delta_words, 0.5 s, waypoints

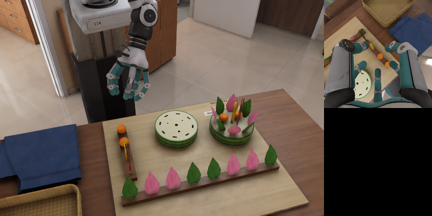R -124 559 699, -26 78 -57, -22 52 82, 68, tips 0 -48 147, 38 -12 147, 23 32 147, -23 32 147, -38 -12 147. Base. Camera 818, 0 67 75, 100 1 0

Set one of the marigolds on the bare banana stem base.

R right 86 down 36 near 6 tipaway 1 ccw 6 tipright 15 close 8t500510500i498500500m499499500r501499500l502500500 B500500500
